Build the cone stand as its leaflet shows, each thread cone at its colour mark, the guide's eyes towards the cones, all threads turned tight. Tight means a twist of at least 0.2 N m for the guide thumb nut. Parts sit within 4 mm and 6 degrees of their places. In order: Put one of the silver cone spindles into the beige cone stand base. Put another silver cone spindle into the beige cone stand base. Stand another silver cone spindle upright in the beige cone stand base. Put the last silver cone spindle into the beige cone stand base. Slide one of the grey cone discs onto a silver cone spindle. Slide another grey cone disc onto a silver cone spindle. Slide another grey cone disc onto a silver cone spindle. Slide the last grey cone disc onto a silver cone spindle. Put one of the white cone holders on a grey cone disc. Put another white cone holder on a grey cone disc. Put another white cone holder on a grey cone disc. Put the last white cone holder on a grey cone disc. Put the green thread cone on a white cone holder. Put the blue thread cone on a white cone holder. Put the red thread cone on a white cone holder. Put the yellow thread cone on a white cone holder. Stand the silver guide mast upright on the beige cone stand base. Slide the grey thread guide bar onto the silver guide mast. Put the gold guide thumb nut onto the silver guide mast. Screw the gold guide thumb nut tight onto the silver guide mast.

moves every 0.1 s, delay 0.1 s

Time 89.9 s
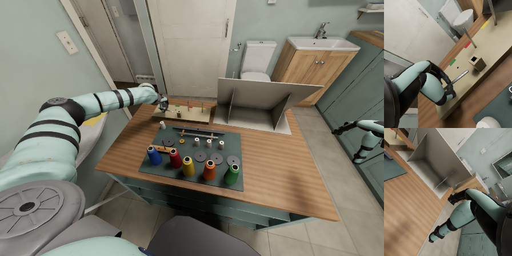C548 R605581303500600500521500598081t513490603i518589604m503590605e626524211 L453619398500600501475501403000t515469590i516456591m505462554e405554317

L484498507500491500500
L478503510499487500500
L474504512500485500500
L472504513500484500500
L474503512500485500500
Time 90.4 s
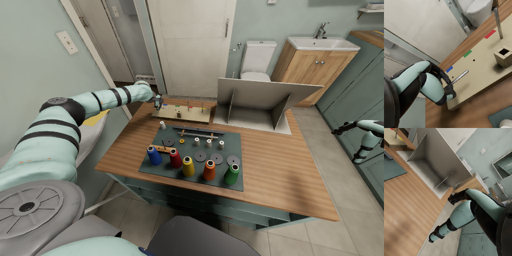C548 R605581303500600500521500598081t513490603i518589604m503590605e626524211 L441621404500600500499500400000t515469590i516456591m505462554e406556317

L479503509501488500500
L485504506501491501500
L490505504500494501500
L495512502500497500500
L498519500
